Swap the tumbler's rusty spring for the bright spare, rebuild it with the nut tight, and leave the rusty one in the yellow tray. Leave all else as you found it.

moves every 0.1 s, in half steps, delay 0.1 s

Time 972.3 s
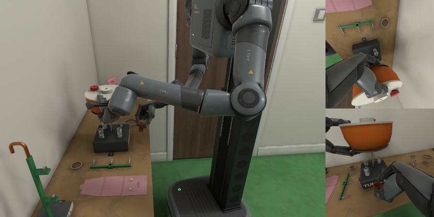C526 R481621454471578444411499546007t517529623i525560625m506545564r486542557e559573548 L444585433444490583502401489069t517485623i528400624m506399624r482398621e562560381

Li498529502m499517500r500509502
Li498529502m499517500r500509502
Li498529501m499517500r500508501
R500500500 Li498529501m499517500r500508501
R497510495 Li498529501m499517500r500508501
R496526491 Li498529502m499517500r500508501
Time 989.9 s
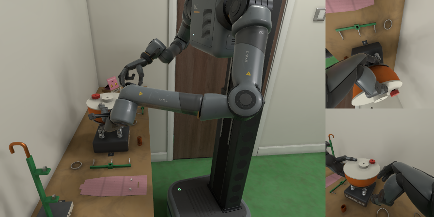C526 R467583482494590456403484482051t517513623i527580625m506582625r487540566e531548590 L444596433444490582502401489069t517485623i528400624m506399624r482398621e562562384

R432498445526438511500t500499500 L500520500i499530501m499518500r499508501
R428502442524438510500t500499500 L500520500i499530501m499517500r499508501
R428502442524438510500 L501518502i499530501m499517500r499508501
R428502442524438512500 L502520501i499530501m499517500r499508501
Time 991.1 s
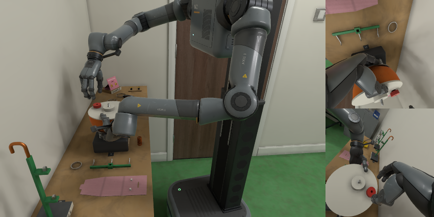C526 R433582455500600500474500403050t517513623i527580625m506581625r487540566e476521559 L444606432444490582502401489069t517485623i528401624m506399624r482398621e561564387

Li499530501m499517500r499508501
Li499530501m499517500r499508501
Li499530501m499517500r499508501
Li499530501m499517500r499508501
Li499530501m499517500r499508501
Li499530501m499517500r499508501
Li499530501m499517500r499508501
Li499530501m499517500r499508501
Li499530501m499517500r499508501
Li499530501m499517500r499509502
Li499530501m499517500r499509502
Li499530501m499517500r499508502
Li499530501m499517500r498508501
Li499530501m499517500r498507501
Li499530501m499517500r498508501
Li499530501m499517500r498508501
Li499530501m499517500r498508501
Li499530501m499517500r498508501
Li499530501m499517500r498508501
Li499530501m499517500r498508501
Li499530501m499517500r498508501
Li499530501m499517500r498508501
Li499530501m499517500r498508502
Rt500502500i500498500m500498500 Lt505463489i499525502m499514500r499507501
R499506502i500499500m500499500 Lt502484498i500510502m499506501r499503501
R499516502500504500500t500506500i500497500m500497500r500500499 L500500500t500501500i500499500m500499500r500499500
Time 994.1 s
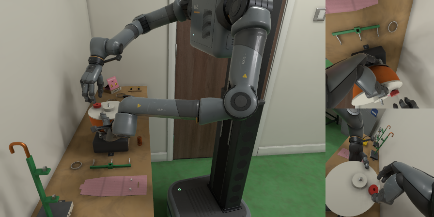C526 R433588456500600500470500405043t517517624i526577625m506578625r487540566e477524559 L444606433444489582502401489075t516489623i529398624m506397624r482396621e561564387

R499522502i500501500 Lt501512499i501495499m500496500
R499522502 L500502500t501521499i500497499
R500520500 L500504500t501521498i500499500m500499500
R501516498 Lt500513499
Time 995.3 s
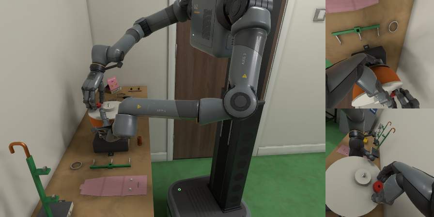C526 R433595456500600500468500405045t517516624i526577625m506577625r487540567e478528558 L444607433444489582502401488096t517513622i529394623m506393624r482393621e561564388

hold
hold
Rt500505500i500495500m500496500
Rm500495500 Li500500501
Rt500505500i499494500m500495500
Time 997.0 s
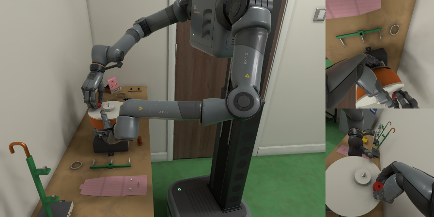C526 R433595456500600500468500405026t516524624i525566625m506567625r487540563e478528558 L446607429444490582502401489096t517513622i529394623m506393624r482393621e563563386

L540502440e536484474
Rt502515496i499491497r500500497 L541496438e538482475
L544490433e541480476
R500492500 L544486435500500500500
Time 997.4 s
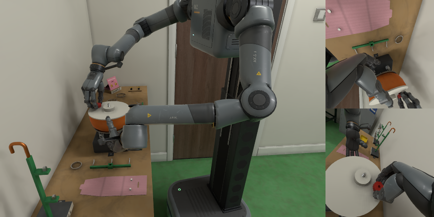C526 R433595456500600500468500405026t516524624i525566625m506567625r487540560e478528558 L455607416445491583502401490096t517513622i529394623m506393624r482393621e570560381

R500474500r500501499 L534486449
R502460501500496500500 L521492468
R504456499500486500500 L510496486
R507464498500470500500r500501499
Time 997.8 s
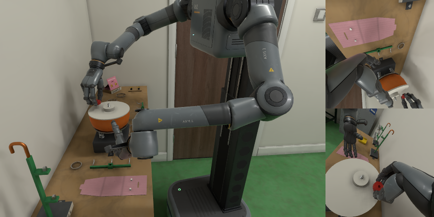C526 R433590456500600500469500405026t516524623i525566625m506567625r487541558e477525559 L462605405445491583501401490096t517513622i529394623m506393624r482393621e577557377

R510480492500448500500
R515496489500434500500
R520500487500426500500t503517496i499490497m500493497r500501499 L500502500
R520500487500422500500t503519495i499489497m500492497
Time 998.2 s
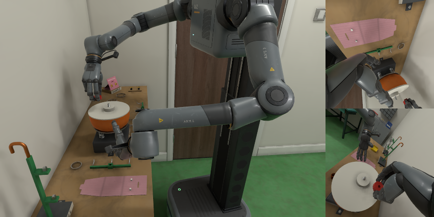C526 R435586455500600500503500400026t516524623i525566625m506567625r487542557e475521555 L462605405445491583502401490096t517513622i529394623m506393624r482393621e577557377

R520498489500424500500t503521494i499488496m500491496
R520498489500424500500i499488497
R520500489500424500500
R520500489500424500500m500492497e492492419
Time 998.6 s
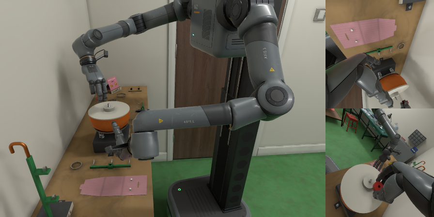C526 R440586452500600500557500418025t517525623i525566625m506566624r486543556e472523542 L462605405445491583501401490096t517513622i529394623m506393624r482393621e577557377

R520502489502424501500e497490417
R520500489501424502500e499490415
R520500489500426500500e505488419
R517500492500436500500
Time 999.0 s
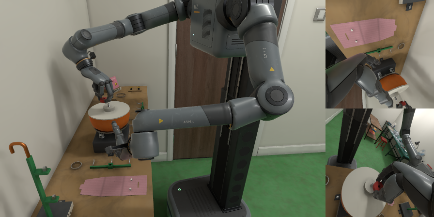C526 R444586450500600500592500461025t517525623i525566625m506566624r486543556e471521525 L462605405445491583501401490096t517513622i529394623m506393624r482393621e577557377

R512500493502452501500
R507500496501468502500
hold
R502498501500496500500
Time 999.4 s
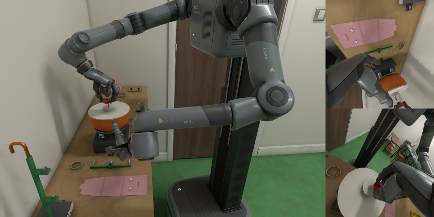C526 R447586448500600500600500498025t517525623i525566625m506566624r486543556e472520513 L462605405445491583502401490096t517513622i529394623m506393624r482393621e577557377

hold
R500500500
R499502504t503525492i499486495m500490496
R500504515t503526492i499485495
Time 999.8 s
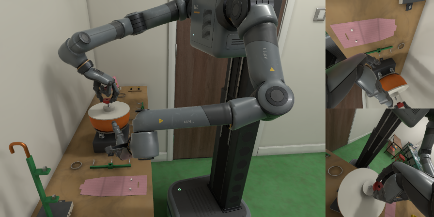C526 R447586448500600500600500500025t517525623i525566625m506566624r486543556e473519513 L462605405445491583501401490096t517513622i529394623m506393624r482393621e577557377

R501508521m500489496
R499514518
R499516512
R499516504
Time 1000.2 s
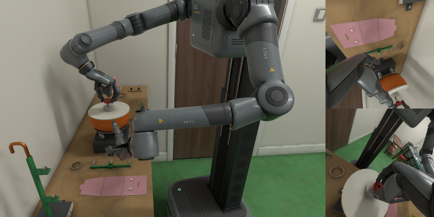C526 R447588451500600500600500500025t517525623i525566625m506566624r486543556e472521516 L462605405445491583502401490096t517513622i529394623m506393624r482393621e577557377

R501516498500502500500
R501508498500506500500
R501502498500512500500
R501500498500522500500
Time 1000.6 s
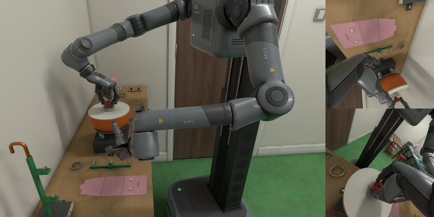C526 R447590452500600500600500498025t517525623i525566625m506566624r486543556e472522517 L462605405445491583502401490096t517513622i529394623m506393624r482393621e577557377

R501500498500542500500e493502542
R501500498500576500500
R500500500499602502500
R498500499498612501500e506510619
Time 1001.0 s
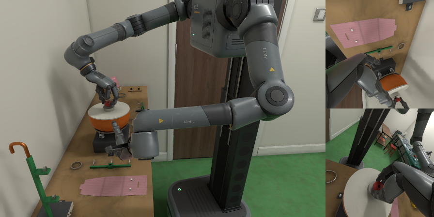C526 R447590452500600501594500465025t517525623i525566625m506566624r486543556e471523526 L462605405445491583502401490096t517513622i529394623m506393624r482393621e577557377

R498500499498610499500
R498502499498604499500
R498502501500598500500
R499502502498592499500e525514562
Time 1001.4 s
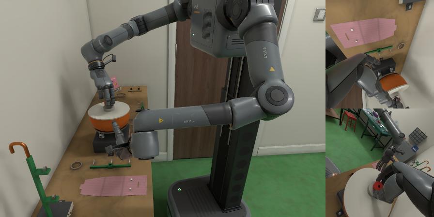C526 R447591452500600501540501408025t517525623i525566625m506566624r486543556e474524549 L463605405445491583502401490096t517513622i529394623m506393624r482393621e577557377

R499502502498590499500e533538548
R500502500498592499500
R502502501500596500500
R502502501502600501500
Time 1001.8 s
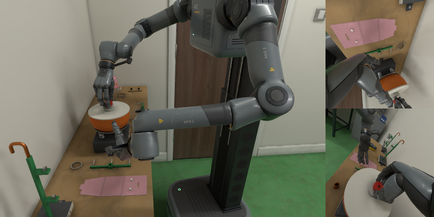C526 R447591452501600500473500404025t516525623i525566625m506566624r486543556e480531559 L462605405445491583502401490096t517513622i529394623m506393624r482393621e577557377

R500502500502606501500
R499502502502612501500
R499502502502616501500
R499502502502614501500e522552407
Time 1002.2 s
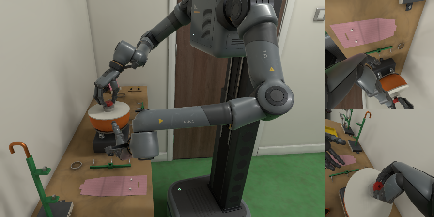C526 R447591452501600499413501450025t516525623i525566625m506566624r486543556e488546553 L462605405445491583501401490096t517513622i529394623m506393624r482393621e577557377

R501502502502614501500
R501502502504604501500
R501502502504564499500
R503500503504522499500
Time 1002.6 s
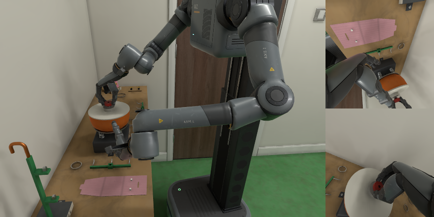C526 R447591452500600498404500529025t516525623i525566625m506566624r486543556e493556533 L462605405445491583501401490096t517513622i529394623m506393624r482393621e577557377

hold
hold
Rt503518495i499489497m500492497
R501500502502494499500t501505499i500497499m500498499
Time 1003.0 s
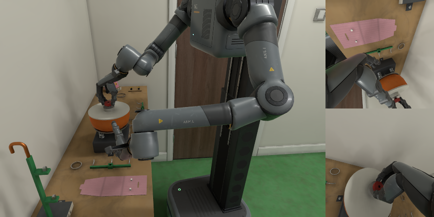C526 R447591452500600499407500538025t516525623i525566625m506566624r486543556e494557529 L462605405445491583501401490096t517513622i529394623m506393624r482393621e577557377

R501500502501482498500t500499500i500501500m500501500e491492520
R504500501500464500500t499499500i500501500m500501500
R502502501500430500500t499498500i500501500m500502500
R502502501500400500500t499498500i500502500m500502500
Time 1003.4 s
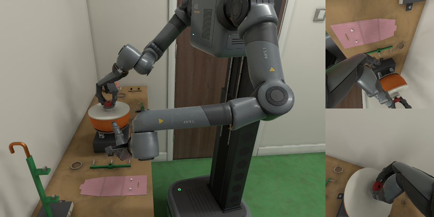C526 R447591452500600500403500524029t517523624i525568625m506568624r486543556e492555534 L462605405445491583502401490096t517513622i529394623m506393624r482393621e577557378

R501500502500386500500t500494500i501506500m500506500r500499502e475452603
R501500502500384500500i501507500m500506500r500498506
R500500500500384500500t501497500r500498508
R500498500498384499500i500501500r500498506
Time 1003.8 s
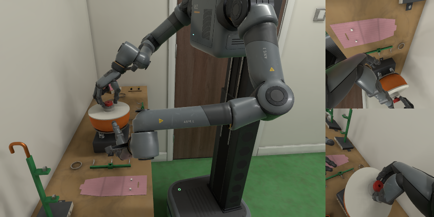C526 R447591452500600501414500448039t516518624i526574625m506574624r487542558e488546553 L462605405445491583502401490096t517513622i529394623m506393624r482393621e577557377

R498496499498394499500t500501500r500499505
R496498501498406499500r500500503
R496498501500410500500
R496498501501410498500
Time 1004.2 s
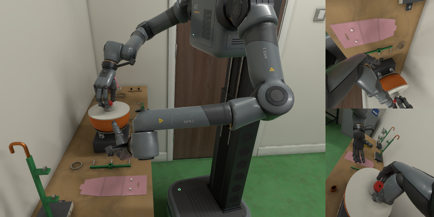C526 R447591452499600501476500403041t517518624i526575625m506575625r487540566e480530559 L462605405445491583502401490096t517513622i529394623m506393624r482393621e577557377

R499498498501410498500
R499496496501404498500
R501496498501394498500
R501496498501386498500
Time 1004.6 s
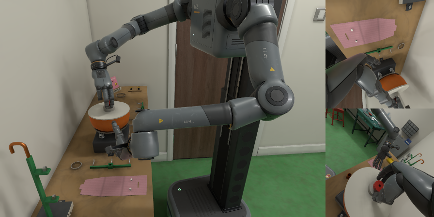C526 R447591452499600501542501409040t517519624i526575625m506575625r487540566e474524549 L462605405445491583502401490096t517513622i529394623m506393624r482393621e577557377

R503498497501384498500
R503496497501418498500
R502496499502464499500
hold
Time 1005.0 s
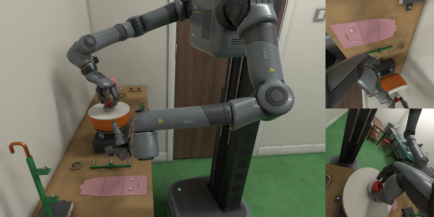C526 R447591451500600499593500463040t517519624i526575625m506575625r487540566e472524527 L462605405445491583501401490096t517513622i529394623m506393624r482393621e577557377

hold
R501500502500500500500
hold
R501500498t500504500i500495500m500496500
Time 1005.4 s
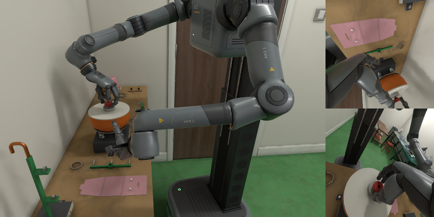C526 R447590452500600500594500467040t517519624i526575625m506575625r487540566e472524526 L462605405445491583502401490096t517513622i529394623m506393624r482393621e577557377

Rt500505500i499494500m500495500
R499500502500502500500t500505500i499493500m500495500
R499500502t500504500i499493500m500495500
R500500500500504500500t500499500i500496500m500495500
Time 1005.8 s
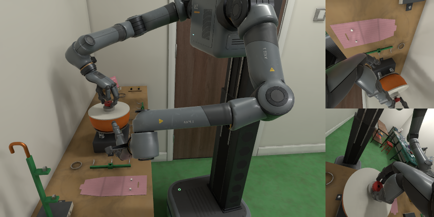C526 R447590451500600500594500466031t517522624i526569625m506571625r487540566e472524526 L462605405445491583502401490096t517513622i529394623m506393624r482393621e577557377

R500500500500506500500i500499499m500495500
R500500500500512500500m500495500
R499500502500526500500t501504499i500495499m500499499
R498500501500546500500t502514497i499490498m500495497r500500498e501500552
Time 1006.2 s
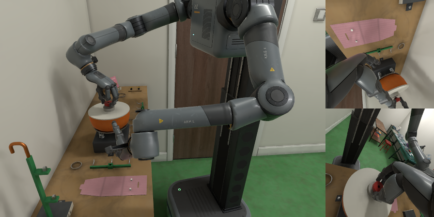C526 R447590451500600500592500461030t516521624i525568625m506566625r487540566e472524528 L462605405445491583502401490096t517513622i529394623m506393624r482393621e577557377

R497502503500578500500t502523494i499487497m500491496r500500497
R499502504500600500500t503527492i499484495m500488495
R501500504498604499500r500500497e516496599
R501502504498600499500r500500497
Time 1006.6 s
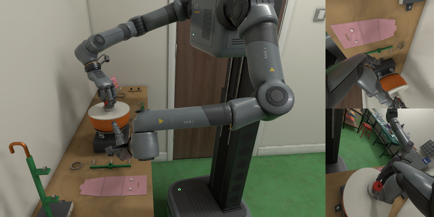C526 R447591451500600501561501420026t515524623i525567625m506566624r487540564e473525543 L462605405445491583502401490096t517513622i529394623m506393624r482393621e577557377

R501502502500594500500e524510566
R503502503500590500500t505524493r500500497e532536552
R504500501498590499500
R504502501498594499500
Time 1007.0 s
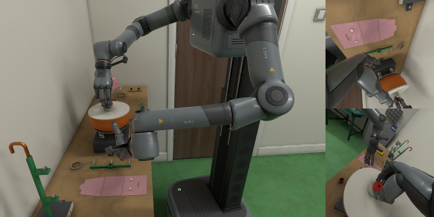C526 R447591452500600501494501400025t515525623i525567625m506566624r487540561e478527557 L462605405445491583502401490096t517513622i529394623m506393624r482393621e577557377

R504502501500598500500r500501498
R504502501500606500500
R504502501501612502500
R504502501502614501500t505525493r500501499
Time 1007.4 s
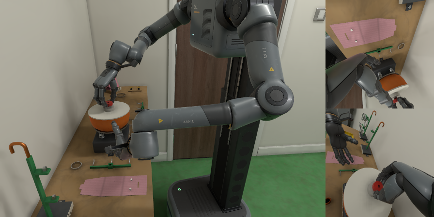C526 R447591452501600500429501429025t515525623i525567625m506566624r487541558e486541557 L462605405445491583501401490096t517513622i529394623m506393624r482393621e577557377

R502502499500616500500e524556407
R502500499502616501500
R502500499502610501500
R502500499502572501500
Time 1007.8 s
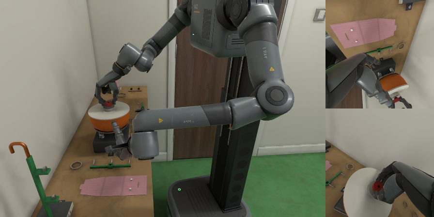C526 R447591452501600499400501507025t515524623i525567625m506565624r487542557e491554539 L462605405445491583501401490096t517513622i529394623m506393624r482393621e577557377

R502500499502528501500
hold
R502500499
Rt505519495i499487496m500493498r500501499
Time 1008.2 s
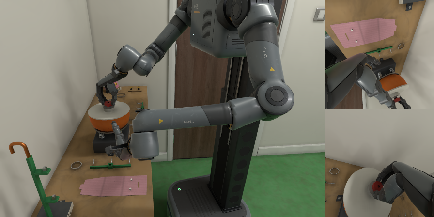C526 R447591452500600499408500538025t515524623i525567625m506565624r487542557e494557529 L462605405445491583501401490096t517513622i529394623m506393624r482393621e577557377

Rt505517496i499487497
Rt502510498i499493498m500496499
R502500499500498500500t500501500i500499500m500499500r500499501
R501502498500490500500t499499500i500501500m500500499
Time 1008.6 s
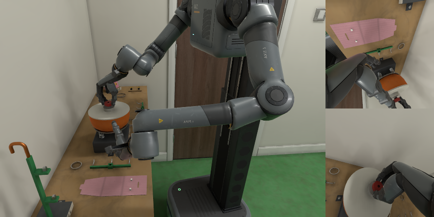C526 R447591452500600500407500538026t516524623i525567625m506566624r486543556e494557529 L462605405445491583502401490096t517513622i529394623m506393624r482393621e577557377

R502502499500476500500t499499500i500501500m500501500e489492526
R502500499500452500500t500498500i500501500m500502500
R501500498500418500500t500497500i500501500m500502500
R500500500500396500500t500495500i501507500m500507500r500499503e478462600
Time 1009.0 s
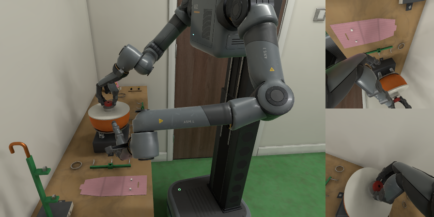C526 R447591452500600500402500519030t516522624i526570625m506568625r487542557e492555535 L462605405445491583502401490096t517513622i529394623m506393624r482393621e577557377

R501500502500386500500t501496500i501506500m500507500r500499505
R501500502500386500500t501498500i500504499r500499505
R499498502498386499500m500501500r500499506
R498498499498390499500e462416544
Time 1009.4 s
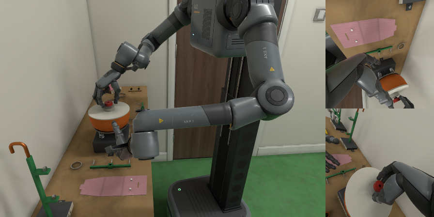C526 R447592452500600501418501442041t516518624i526575625m506576625r487541562e487546554 L462605405445491583502401490096t517513622i529394623m506393624r482393621e577557377

R498496499498400499500r500500503
R496498501498406499500
R495498503501410498500r500500501e463442476
R496498501501414498500
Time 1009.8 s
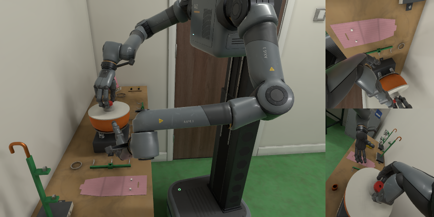C526 R447592452499600501482501402041t517518624i526575624m506575625r487540566e479528559 L462605405445491583502401490096t517513622i529394623m506393624r482393621e577557378

R499496498501410498500
R499496498500400500500
R501496498499392498500
R503496497501388498500
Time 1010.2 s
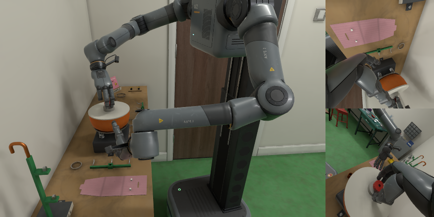C526 R447591452499600501547501412041t517518624i526575624m506575625r487540567e473524548 L462605405445491583502401490096t517513622i529394623m506393624r482393621e577557377

R503496497501400498500
R501496498501440498500
R502498501502480499500
hold
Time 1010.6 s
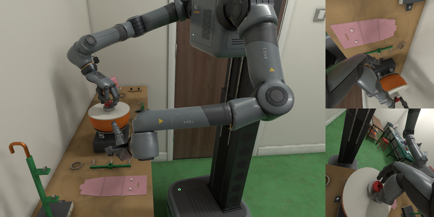C526 R447591451500600499591499459041t517518624i526575624m506575625r487540567e472524529 L462605404445491583501401490096t517513622i529394623m506393624r482393621e577557377

hold
hold
hold
hold
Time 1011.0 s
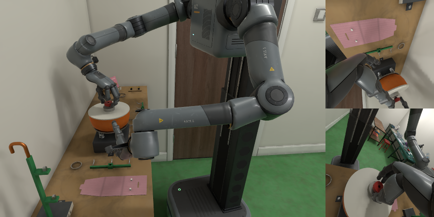C526 R447591452500600500592500460041t517518624i526575624m506575625r487540567e472524528 L462605405445491583502401490096t517513622i529394623m506393624r482393621e577557377

R501500498
hold
hold
hold
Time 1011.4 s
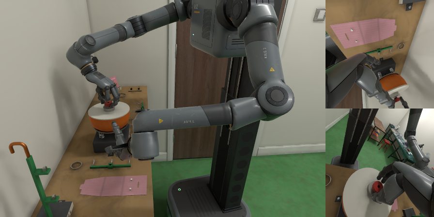C526 R447591451500600500592500460041t517518624i526575624m506575625r487540567e472524528 L462605405445491583502401490096t517513622i529394623m506393624r482393621e577557377

Rt500501500m500499500
Rt500505500i500496500m500495500
R500500500500502500500
R500500500500504500500t500505500i500496500m500495500
R500500500500506500500t500501500i500496500m500495500
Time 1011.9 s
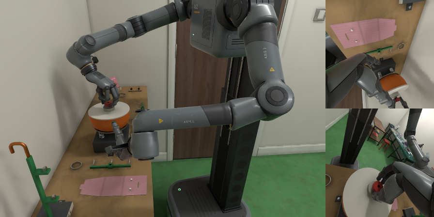C526 R447591451500600500591500460033t517522624i526572624m506571625r487540567e472524528 L462605405445491583502401490096t517513622i529394623m506393624r482393621e577557377

R500500500500510500500t500499500i500496500m500495500
R502500501500522500500i500496500m500495500
R501500502500540500500i500496500m500495500e500498548
R499500502500570500500i500498500m500499500
